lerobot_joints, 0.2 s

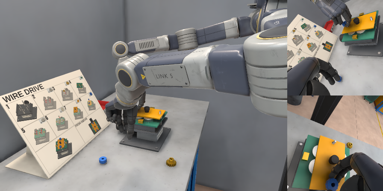R joints -6 76 -80 28 94 -96 -124, 544 -2 140, 20 -8 -98, -90 38 -22, 20, tips 15 28 124, 24 63 126, 6 63 125, -10 43 56, -22 42 50. L joints 78 80 -104 102 93 -44 -27, 452 269 171, 0 0 -100, -71 70 0, 31, tips 15 -24 125, 24 -70 125, 6 -70 125, -10 -40 66, -22 -39 59. Torso joints 681. Base. Camera 194 794 486, 34 -88 -33, -93 -36 0
{"right_j1.pos": -6.1, "right_j2.pos": 75.7, "right_j3.pos": -79.6, "right_j4.pos": 28.3, "right_j5.pos": 94.5, "right_j6.pos": -95.5, "right_j7.pos": -123.5, "right_grip.pos": 21, "right_thumb_x.pos": 14.9, "right_thumb_y.pos": 28.0, "right_thumb_z.pos": 124.4, "right_index_x.pos": 23.9, "right_index_y.pos": 63.3, "right_index_z.pos": 125.6, "right_middle_x.pos": 6.2, "right_middle_y.pos": 62.6, "right_middle_z.pos": 125.3, "right_ring_x.pos": -10.1, "right_ring_y.pos": 43.1, "right_ring_z.pos": 55.6, "right_little_x.pos": -22.0, "right_little_y.pos": 42.1, "right_little_z.pos": 50.4, "left_j1.pos": 78.2, "left_j2.pos": 80.4, "left_j3.pos": -104.1, "left_j4.pos": 101.9, "left_j5.pos": 93.2, "left_j6.pos": -43.8, "left_j7.pos": -26.6, "left_grip.pos": 33, "left_thumb_x.pos": 15.1, "left_thumb_y.pos": -23.5, "left_thumb_z.pos": 124.6, "left_index_x.pos": 23.6, "left_index_y.pos": -69.8, "left_index_z.pos": 125.1, "left_middle_x.pos": 6.4, "left_middle_y.pos": -70.1, "left_middle_z.pos": 125.1, "left_ring_x.pos": -9.7, "left_ring_y.pos": -40.1, "left_ring_z.pos": 65.6, "left_little_x.pos": -21.6, "left_little_y.pos": -39.5, "left_little_z.pos": 59.4, "t1.pos": 680.8, "forward.pos": 0.0, "left.pos": 0.0, "turn_left.pos": 0.0}

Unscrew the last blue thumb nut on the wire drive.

{"right_j1.pos": -6.0, "right_j2.pos": 75.7, "right_j3.pos": -79.6, "right_j4.pos": 28.5, "right_j5.pos": 94.3, "right_j6.pos": -95.5, "right_j7.pos": -123.3, "right_grip.pos": 7, "right_thumb_x.pos": 14.9, "right_thumb_y.pos": 27.0, "right_thumb_z.pos": 124.3, "right_index_x.pos": 23.9, "right_index_y.pos": 64.3, "right_index_z.pos": 125.6, "right_middle_x.pos": 6.2, "right_middle_y.pos": 63.6, "right_middle_z.pos": 125.3, "right_ring_x.pos": -10.2, "right_ring_y.pos": 43.3, "right_ring_z.pos": 55.5, "right_little_x.pos": -21.7, "right_little_y.pos": 42.1, "right_little_z.pos": 50.3, "left_j1.pos": 78.2, "left_j2.pos": 80.5, "left_j3.pos": -104.1, "left_j4.pos": 101.9, "left_j5.pos": 93.2, "left_j6.pos": -43.8, "left_j7.pos": -26.6, "left_grip.pos": 33, "left_thumb_x.pos": 15.0, "left_thumb_y.pos": -23.6, "left_thumb_z.pos": 124.6, "left_index_x.pos": 23.6, "left_index_y.pos": -69.5, "left_index_z.pos": 125.0, "left_middle_x.pos": 6.5, "left_middle_y.pos": -70.1, "left_middle_z.pos": 125.0, "left_ring_x.pos": -9.7, "left_ring_y.pos": -40.2, "left_ring_z.pos": 64.8, "left_little_x.pos": -21.3, "left_little_y.pos": -39.4, "left_little_z.pos": 58.7, "t1.pos": 680.8, "forward.pos": 0.1, "left.pos": 0.0, "turn_left.pos": 0.0}
